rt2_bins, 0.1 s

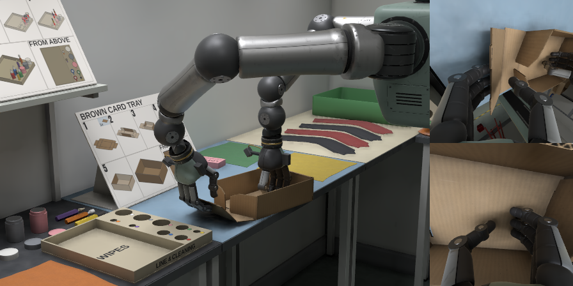R 471 -36 19, 0 -3 -100, -7 -100 3, 25, tips 0 -19 142, 23 24 145, 0 23 145, -23 24 145. L 545 195 66, -16 -48 -87, -25 -83 50, 26, tips 0 22 145, 23 -22 147, 0 -21 147, -23 -21 147. Base. Camera -358 1613 646, 51 -82 -25, -85 -52 -1

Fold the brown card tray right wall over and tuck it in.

0 128 128 128 128 128 128 178 128 128 128 128 128 128 128 128 128 128 128 128 127 125 132 125 128 126 203 128 128 128 128 128 128 128 128 128 128 128 128 128 128 128
